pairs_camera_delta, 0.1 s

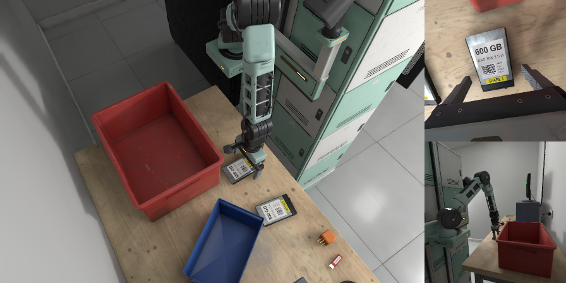R 123 79 1093, -5 56 83, -53 -72 45, 110. Camera 1001, -3 -52 -85

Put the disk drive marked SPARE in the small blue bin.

position x=+0 y=+4 z=+6 rotation rx=+0.0 ry=+0.2 rz=+0.2 grip=-40
